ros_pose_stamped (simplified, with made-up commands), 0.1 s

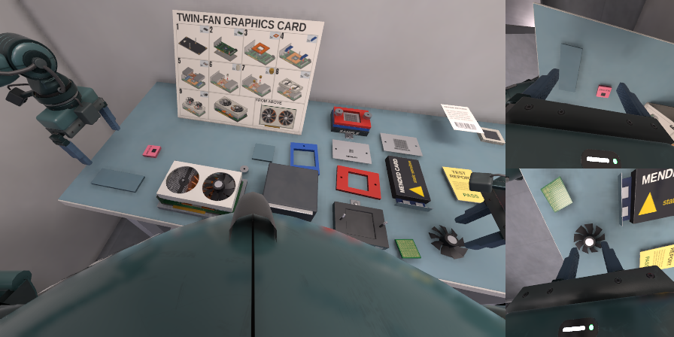R 240 -436 66, 0 1 -100, 98 -20 0, 42. L 456 382 96, 0 0 -100, 98 -20 0, 108. Base. Head 0 54. Camera 102 0 476, 58 0 -81, 0 -100 0
right_pose: {position: {x: 0.2401, y: -0.4362, z: 0.0656}, orientation: {x: -0.773, y: -0.634, z: -0.002, w: 0.003}}
right_gripper: {position: 0.0421}
left_pose: {position: {x: 0.4563, y: 0.3822, z: 0.0956}, orientation: {x: 0.775, y: 0.632, z: 0.002, w: 0.000}}
left_gripper: {position: 0.1076}
base: {forward: 0.0000, left: 0.0000, turn_left: 0.000}
head: {pan: 0.001, tilt: 0.949}

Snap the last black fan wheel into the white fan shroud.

right_pose: {position: {x: 0.2378, y: -0.4399, z: 0.0528}, orientation: {x: -0.773, y: -0.634, z: -0.001, w: 0.002}}
left_pose: {position: {x: 0.4565, y: 0.3822, z: 0.0954}, orientation: {x: 0.775, y: 0.632, z: 0.002, w: 0.000}}
base: {forward: 0.0000, left: -0.0002, turn_left: 0.000}
